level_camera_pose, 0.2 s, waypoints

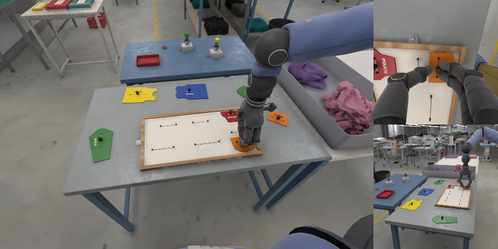R 225 566 427, 3 100 -1, 14 -2 -99, 15, tips 0 -19 176, 15 18 178, -15 18 178. Base. Camera 606, 0 75 66, 100 0 0
R556641357503600499514498401015t500500500i500500500m500500500 B500500500

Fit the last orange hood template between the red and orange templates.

R556641357503600499514498401014i500499500m500499500
